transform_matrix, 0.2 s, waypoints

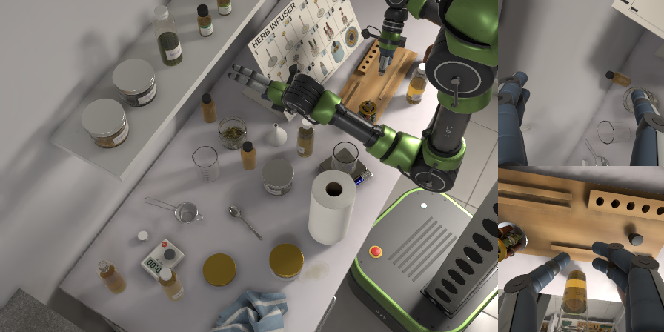R 438 -105 99, -1 1 -100, 49 -87 -2, 27, tips 0 -23 146, 12 22 147, -12 22 146. L 550 334 305, 92 14 -36, -27 -43 -86, 126, tips 0 75 145, 12 -74 147, -12 -74 147. Base. Camera -200 951 1588, 39 -30 -87, -68 -74 -5
right matrix: 0.872 0.490 -0.012 0.438 0.490 -0.872 0.012 -0.105 -0.004 -0.017 -1.000 0.099; gripper: 0.027; thumb: 0.000 -0.023 0.146; index: 0.012 0.022 0.147; middle: -0.012 0.022 0.146
left matrix: 0.276 -0.266 0.924 0.550 -0.890 -0.434 0.141 0.334 0.364 -0.861 -0.357 0.305; gripper: 0.126; thumb: 0.000 0.075 0.145; index: 0.012 -0.074 0.147; middle: -0.012 -0.074 0.147
base: 0.000 0.000 0.000

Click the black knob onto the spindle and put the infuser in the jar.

right matrix: 0.900 0.436 -0.005 0.451 0.436 -0.900 0.003 -0.132 -0.003 -0.005 -1.000 0.090; gripper: 0.028; middle: -0.012 0.022 0.147
left matrix: 0.276 -0.266 0.924 0.550 -0.890 -0.434 0.141 0.335 0.364 -0.861 -0.356 0.305
